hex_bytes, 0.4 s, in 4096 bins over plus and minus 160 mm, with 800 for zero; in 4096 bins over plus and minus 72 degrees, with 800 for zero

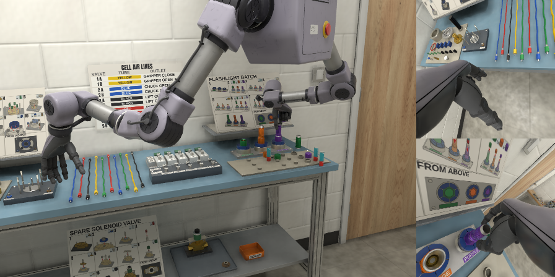R 340 417 1625, 0 100 -1, 62 0 79, 21, tips 14 21 124, 23 71 126, 5 44 66, -12 42 59, -27 39 54. L -431 380 963, 32 93 -19, 78 -37 -51, 96, tips 15 12 123, 26 -105 124, 5 -106 125, -16 -106 122, -40 -102 103. Base. Camera 1402, -1 28 96, 100 3 0

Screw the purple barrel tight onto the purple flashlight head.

80F83D7F57ED80036BC9C80C80E80080080080080080283B8027F982D8047F3832800800800800800800000800800800800800800800800800800800800800800800800800800
